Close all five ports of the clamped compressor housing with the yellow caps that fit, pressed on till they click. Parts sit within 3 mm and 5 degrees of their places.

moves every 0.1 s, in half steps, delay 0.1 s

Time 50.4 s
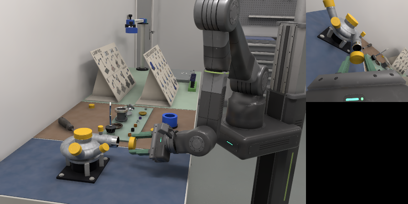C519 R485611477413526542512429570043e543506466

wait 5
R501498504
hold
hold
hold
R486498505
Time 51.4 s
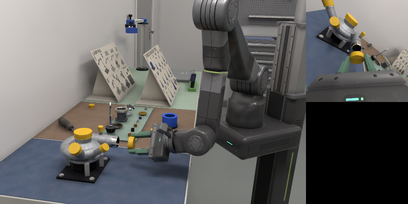C519 R485611478413527542512429570043e542506466

R471498507
R465500509
R466498510
R473498508500498502500
R480498507
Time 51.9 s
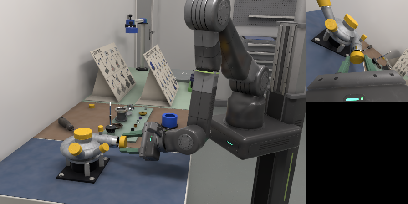C519 R477611479413526542512429570043e537507469

R483500504
R484500504
R484498504
R484498506
R484498506
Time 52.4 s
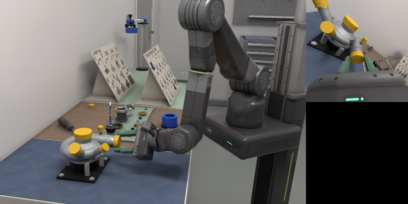C519 R472611480413526541512429570043e534508472

R484498506
hold
hold
R497500503
R506498501
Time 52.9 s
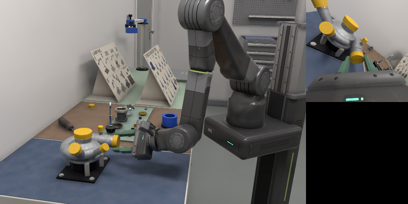C519 R472611480413526542512429570043e533507473

R508498502
hold
hold
R505498503500500500517
hold
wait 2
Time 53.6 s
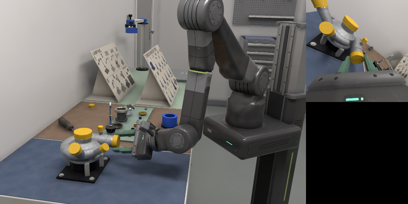C519 R472611480413526542512429570043e533507472

hold
hold
R513500499
R532500496
R554494491
